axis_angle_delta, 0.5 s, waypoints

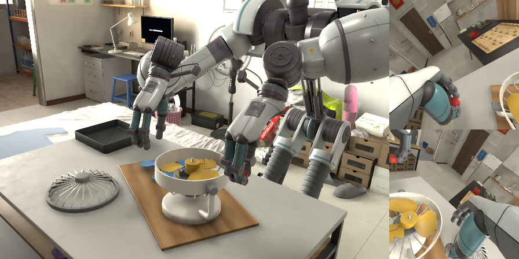R 714 -65 202, 1 0 -100, 95 30 1, 57, tips 21 19 153, 34 96 155, 9 96 154. L 719 265 224, 0 1 -100, -98 -18 0, 16, tips 22 -38 152, 33 -76 154, 8 -74 154. Camera 1283 684 586, -66 -66 -36, -72 70 3

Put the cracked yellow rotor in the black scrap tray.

right position: -4.8 10.5 0.1; rotation: 0.01 0.05 1.00 6.2; thumb: 0.0 0.0 0.0; index: 0.0 0.0 0.0; middle: 0.0 0.0 0.0
left position: 1.1 4.0 0.1; rotation: 0.01 -0.06 -1.00 6.4; gripper: 0.1; thumb: 0.0 -2.0 -0.7; index: -0.2 1.1 -0.4; middle: 0.0 0.9 -0.4
